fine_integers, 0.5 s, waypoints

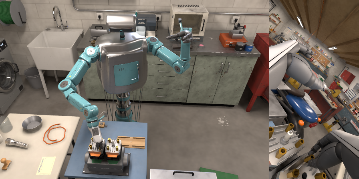R 607 -343 984, 0 0 -100, 100 -8 0, 0, tips 10 36 125, 21 57 125, 6 45 69. L 512 151 1552, 27 -96 5, -92 -28 -27, 96, tips 15 12 123, 21 -106 124, 4 -106 125. Base. Camera 1383 -418 2015, -73 28 -62, 36 93 0
60659,-34290,98444,-23032,-21328,57,10,976,3566,12451,2064,5671,12532,643,4481,6940,51198,15143,155201,12606,-12529,16324,9600,1514,1194,12311,2122,-10561,12426,409,-10615,12531,0,0,0

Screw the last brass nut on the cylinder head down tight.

60641,-34258,98435,-23034,-21324,63,0,1805,3988,12257,1699,5295,12332,643,4471,6852,51183,15151,155210,12604,-12529,16326,9600,1513,1192,12312,2123,-10560,12426,409,-10613,12531,-13,5,0
